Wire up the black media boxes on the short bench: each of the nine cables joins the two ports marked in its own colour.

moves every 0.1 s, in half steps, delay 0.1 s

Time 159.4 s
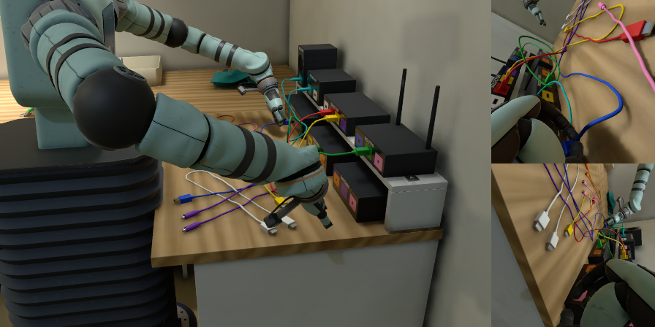C525 R533613431553585507487500599008t515524590i515554591m505536562e460539375 L524625587528596501472507596000t514470591i516457592m506462552e441557620

R501498498 L500498500
hold
hold
hold
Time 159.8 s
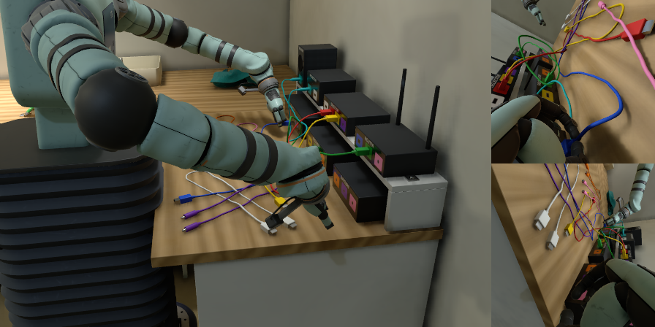C525 R533613431553585508486500599008t515524590i515554591m505536562e460539375 L524625587528596501472507596000t515470591i518457592m506462552e441557620

L499498502506496499500
L502500504510494499500
L501498506510494499500
L500496504508496498500
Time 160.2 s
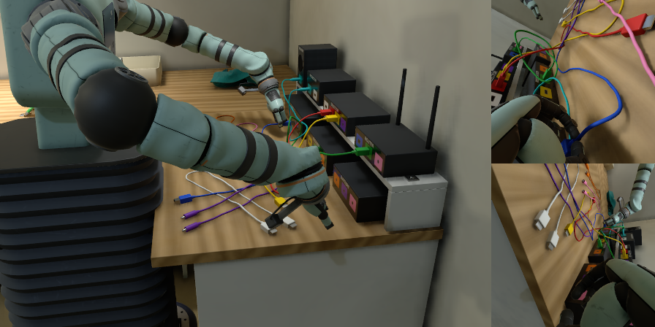C525 R533613431553585507487500599008t515524590i515554591m505536562e460539375 L524625587528596506470503595000t515470591i518457592m506462552e441556620

hold
L500498500500498500500
hold
L497498501500500500500
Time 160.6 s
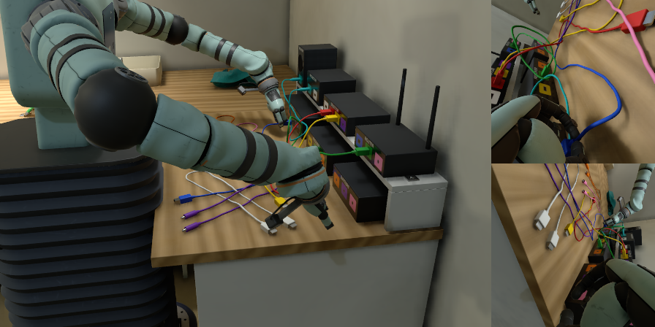C525 R533613431553585507487500599008t515524590i515554591m505536562e460539375 L525625588528596509468500595000t515470591i518457592m506462552e441555621

hold
L502498501
L503500502
L503500502
L502500501
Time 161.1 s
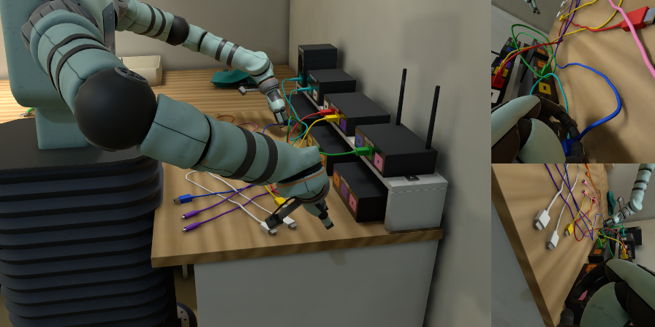C525 R533613431553585507487500599008t515524590i515554591m505536562e460539375 L525626588528596509468500595000t515470591i518457592m506462552e442556620

L503498499
L504496500
L506496502
L509496501
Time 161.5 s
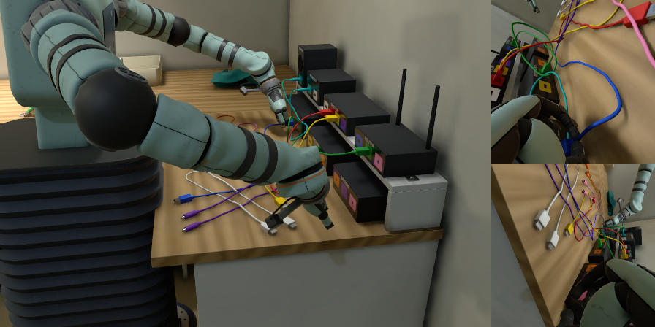C525 R533613431553585507487500599008t515524590i515554591m505536562e460539375 L526626588528596509468500595000t515470591i518457592m506462552e443556620

L512496500
L512496500t501492496i500508495
Lt501490495i500509494
Lt501489494i501510493
